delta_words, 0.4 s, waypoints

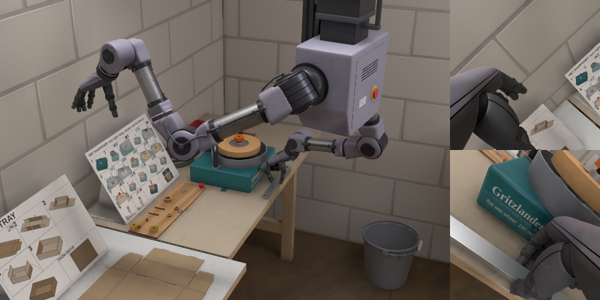R 196 1186 2209, 1 100 0, -92 1 39, 21, tips 14 25 126, 22 61 126, 5 61 126, -11 40 66, -27 37 59. L -386 675 1716, 0 100 0, 83 0 -56, 96, tips 15 12 123, 26 -105 124, 5 -106 125, -16 -106 122, -40 -102 103. Base. Camera 1202, -1 43 90, 100 1 0

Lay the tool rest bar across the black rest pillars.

R left 2 up 7 away 1 cw 1 tipleft 1 close 18t504536486i499482494m500484493r500500495l500500497 L right 0 B500500500
